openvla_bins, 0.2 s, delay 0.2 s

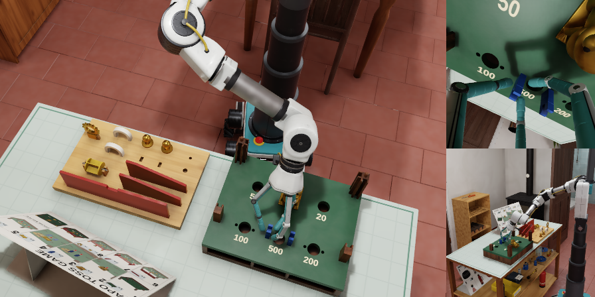R 127 215 1208, -18 84 51, 95 29 -15, 31, tips 0 -22 200, 19 11 199, -19 11 200. Base. Camera 1241, 2 -53 -85

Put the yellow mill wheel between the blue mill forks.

124 113 116 128 125 128 73 128 120 128 135 132 128 121 132 128 128 128 128
